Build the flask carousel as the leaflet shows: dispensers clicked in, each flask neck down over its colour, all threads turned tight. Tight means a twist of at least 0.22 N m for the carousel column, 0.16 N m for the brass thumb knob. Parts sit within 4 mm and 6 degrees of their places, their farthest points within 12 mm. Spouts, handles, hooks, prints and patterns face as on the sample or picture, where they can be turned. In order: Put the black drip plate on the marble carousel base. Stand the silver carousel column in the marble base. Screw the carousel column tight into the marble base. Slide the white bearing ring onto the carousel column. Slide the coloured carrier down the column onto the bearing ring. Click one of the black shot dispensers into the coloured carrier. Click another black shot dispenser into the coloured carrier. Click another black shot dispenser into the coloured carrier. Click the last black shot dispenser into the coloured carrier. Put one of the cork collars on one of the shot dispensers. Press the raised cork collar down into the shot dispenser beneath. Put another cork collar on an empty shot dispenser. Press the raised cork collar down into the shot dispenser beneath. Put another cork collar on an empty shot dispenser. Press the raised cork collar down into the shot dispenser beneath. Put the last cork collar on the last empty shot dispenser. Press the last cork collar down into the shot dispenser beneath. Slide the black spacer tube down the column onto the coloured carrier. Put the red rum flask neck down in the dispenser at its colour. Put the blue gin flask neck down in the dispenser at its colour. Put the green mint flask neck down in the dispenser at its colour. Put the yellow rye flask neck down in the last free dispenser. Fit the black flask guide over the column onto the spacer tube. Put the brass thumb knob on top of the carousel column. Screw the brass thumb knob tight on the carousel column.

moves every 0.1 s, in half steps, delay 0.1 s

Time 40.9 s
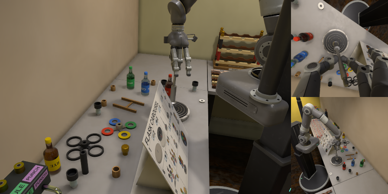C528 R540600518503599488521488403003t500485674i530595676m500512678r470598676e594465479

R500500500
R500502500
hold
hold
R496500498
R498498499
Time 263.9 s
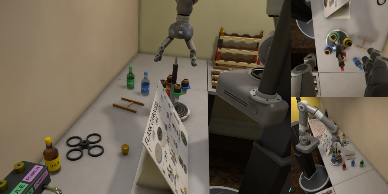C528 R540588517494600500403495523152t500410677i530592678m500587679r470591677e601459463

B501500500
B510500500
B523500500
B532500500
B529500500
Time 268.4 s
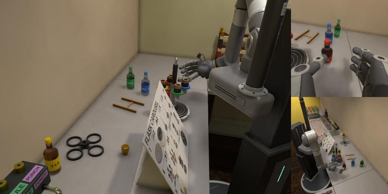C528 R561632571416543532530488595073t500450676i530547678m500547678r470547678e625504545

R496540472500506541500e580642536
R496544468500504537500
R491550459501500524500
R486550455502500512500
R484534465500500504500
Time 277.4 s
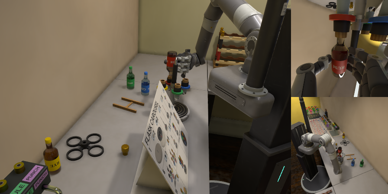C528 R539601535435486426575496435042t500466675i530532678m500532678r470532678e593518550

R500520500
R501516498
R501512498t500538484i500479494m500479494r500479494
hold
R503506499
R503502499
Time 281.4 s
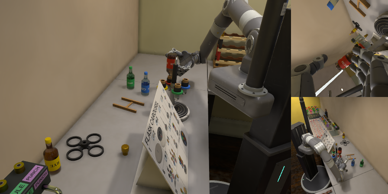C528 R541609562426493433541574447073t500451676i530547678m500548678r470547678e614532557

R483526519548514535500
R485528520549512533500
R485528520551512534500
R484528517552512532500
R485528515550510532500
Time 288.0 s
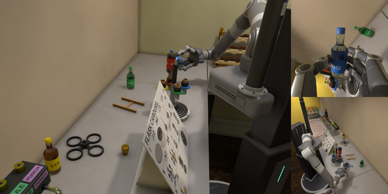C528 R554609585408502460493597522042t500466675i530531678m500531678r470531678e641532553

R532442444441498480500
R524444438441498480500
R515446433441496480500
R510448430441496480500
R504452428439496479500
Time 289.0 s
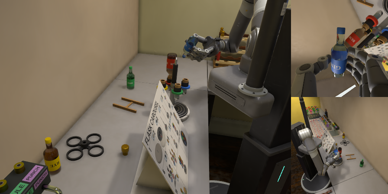C528 R563580547408494461531550419042t500466675i530531678m500531678r470531678e629492535

R482484412445494481500
R479496411450494484500
R480518422462494488500
R483540441475494492500
R490550468489496495500
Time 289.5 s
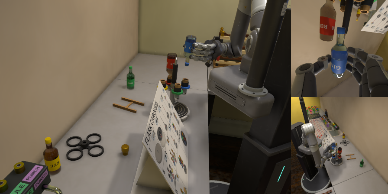C528 R558580524409490461539504408042t500465675i530531678m500531678r470531678e621491536

R496548488
R502538496500498500500
R501528498
R500516500
hold
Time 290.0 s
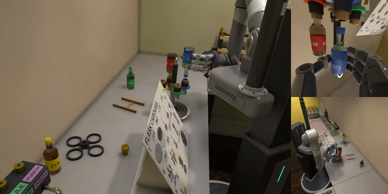C528 R557591521409489460541500409042t500465675i530531678m500531678r470531678e621500543

hold
hold
R499504502498500499500t500541482i500477493m500476492r500477493
R501508503496500498500
R501510503t500539483i500478493m500478492r500478493
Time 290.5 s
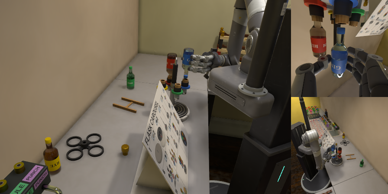C528 R557592521409489460541500409042t500465675i530531678m500531678r470531678e620501543

R502510501t500539484i500479493m500478493
R503510499501500503500
R504512500500502504500t500538484r500479493
R505514498501500507500i500479494
R505514498501500507500
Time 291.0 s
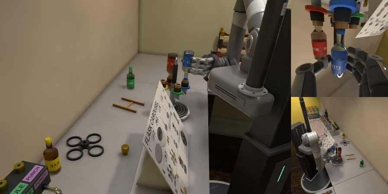C528 R558595522409487460540500408042t500465675i530531678m500531678r470531678e623506547

R504516500
R503520499502500501500
R500522500
R499522502
R499522502e508518508
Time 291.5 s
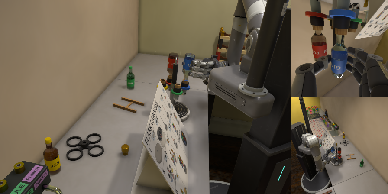C528 R559599521410484460540502409042t500465675i530531678m500531678r470531678e624511549

R500522500e508518508
R499520502
R499516502
R499512502
hold
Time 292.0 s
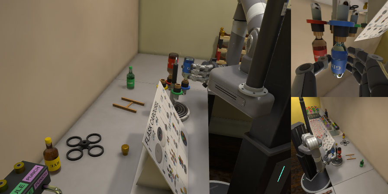C528 R558602521410484460541501409042t500465675i530531678m500531678r470531678e625515551

R498508504499500497500
R498504504
R498502504500500496500
R498498506497500497500
hold
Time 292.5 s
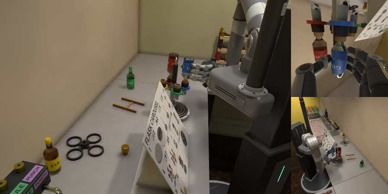C528 R558602521410485460541499409042t500465675i530531678m500531678r470531678e624514550

hold
hold
R500500504501498498500
R498500510501496498500
R492500520500492500500
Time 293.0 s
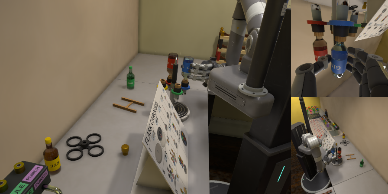C528 R558602522410486459542498409042t500465675i530531678m500531678r470531678e623513550

R488500528501488498500
R482500532501486498500
R477500534501484498500
R474500530501484498500
R471500527501484498500
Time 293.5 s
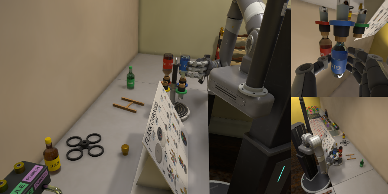C528 R554602530416487447554496416042t500465675i530531678m500531678r470531678e616514551

R469500522501484498500
R466500520501484498500
R466500514503486499500
R470500509503488499500
R478500506503492499500
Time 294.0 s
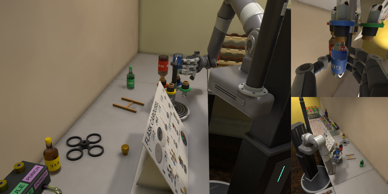C528 R545602534426489434567495425042t500465675i530531678m500531678r470531678e607516551

R486500503502496501500
R493500501
hold
hold
R500500500500500500500
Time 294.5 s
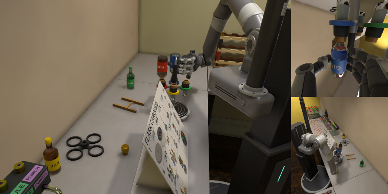C528 R543602535428490431569495428042t500466675i530531678m500531678r470531678e606516551

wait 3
R500498500500500500500
hold
hold
R500500500
Rt500536486i500480494m500480494r500480495
Rt500518495i500490498m500490498r500490498
R500502500501500503500t500499500i500500501m500500501r500500501
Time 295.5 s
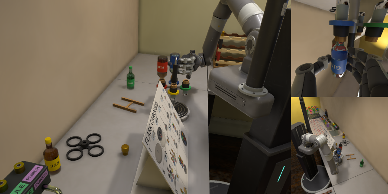C528 R543602535428490431570494428042t500465675i530531678m500531678r470531678e605516551

Rt500498500i500501500m500501500r500501500
Rt500497500i500502500m500502500r500502500
Rt500497500i500503499m500503499r500504499
Rt500492500i500510499m500511499r500510499
R504500506t500487500i500514499m500514499r500513499
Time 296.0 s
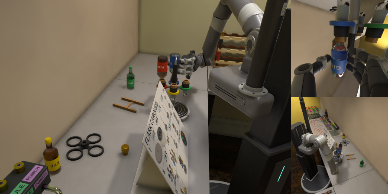C528 R543602535428489431570495428053t500460675i530536678m500537678r470537678e606517552

R514500514t500490500i500511500r500511500
R529500525500502500500
R539500536m500502500
R539498542502500501500
R528492542503500503500
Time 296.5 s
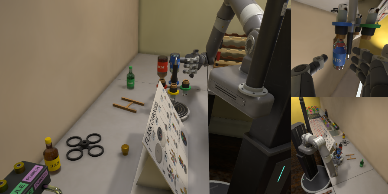C528 R551602543428490432569496428073t500451675i530547678m500548678r470547678e612518553

R506494544510504508500
R484500550522508516500
R470506550533512525500
R466512544543516531500
R467518538549518533500
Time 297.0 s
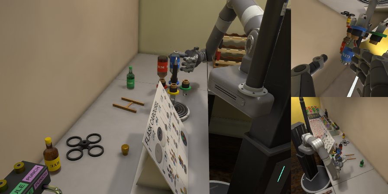C528 R547602555425492435563521425073t500451675i530547678m500548678r470547678e615521554

R468520534552516532500
R466522534552516532500
R467524532552516530500
R468526530553516529500
R468526530555514529500
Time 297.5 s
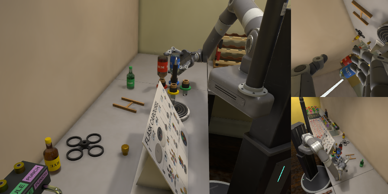C528 R537609565417498444535576445074t500451675i530547678m500548678r470547678e619528556

R466526529556514528500
R467528527555514525500
R470530526557512524500
R470530526558512522500
R467530527558512522500
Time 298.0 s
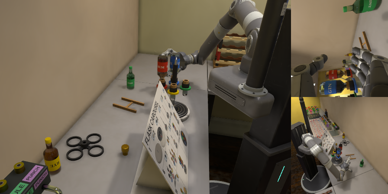C528 R528617574411504454508599492074t500451675i530547678m500548678r470547678e622535557

R468532526559510520500
R468532524560508518500
R468530524558508518500
R468532524558508516500
R468534524560508516500
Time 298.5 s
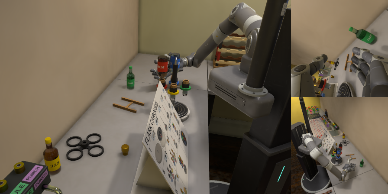C528 R520625580407509463492591542074t500451675i530547678m500548678r470547678e624541558

R468534524561506515500e514538502
R469534522560506512500
R467532521561504510500
R467534521561504510500
R467534523562504508500
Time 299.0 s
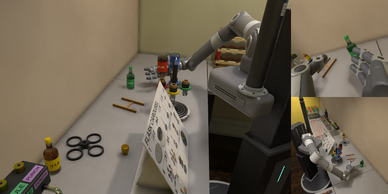C528 R510634587404514474485550585074t500450675i530547678m500548678r470547678e627552559

R467536523560504508500
R465536522552502506500
R463540521540502504500
R469534517526502500500
R474524511513502499500
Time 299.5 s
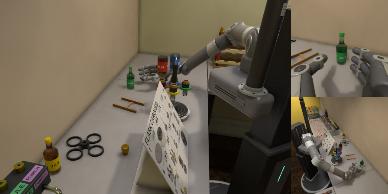C528 R500646594403519484484502599074t500450675i530547678m500548678r470547678e624566558

R484512506
R495504502500500500500
hold
hold
R498502499
R490502498
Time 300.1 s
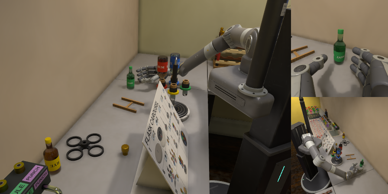C528 R498647595403519485484500599074t500450675i530547678m500548678r470547678e622568558

R480504496
R464506494
R453508493500502500500
R453510493
R461508495
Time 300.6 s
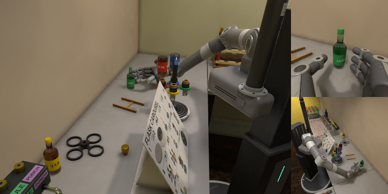C528 R490649594403519485485500599074t500450675i530547678m500548678r470547678e616571558

R472506495
R480504496
R488502497
hold
hold
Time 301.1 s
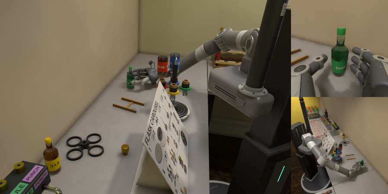C528 R483650592403519485485500599074t500450675i530547678m500548678r470547678e611573558

hold
Rt500509500i500492500m500492500r500492500
Rt500512500i500488500m500488500r500488500
R499498502500498500500t500512500i500488500m500488500r500488500
Rt500511500i500488500m500488500r500488500
